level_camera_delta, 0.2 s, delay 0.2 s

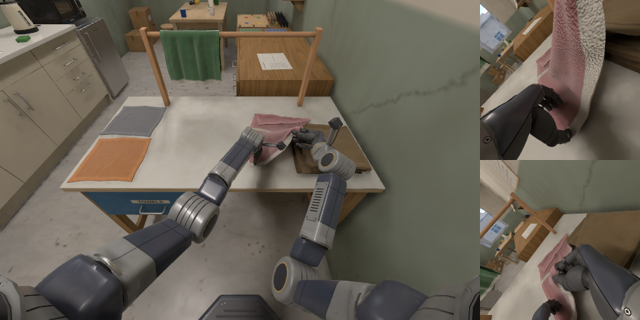R 207 452 540, -64 29 71, 77 24 59, 0, tips 15 42 124, 22 53 126, 3 49 126, -12 47 122, -28 49 109. L 73 619 571, 0 100 1, -18 2 -98, 54, tips 15 -12 124, 21 -81 126, 4 -81 125, -12 -81 121, -28 -84 109. Base. Head 0 48. Camera 1436, 0 75 67, 100 0 0

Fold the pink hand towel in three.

R500500500500500500500t507543473i496474486m503486491r500500500l500500500 L500507499500500500499t500499501i500499500m500499500l500500500 E500500
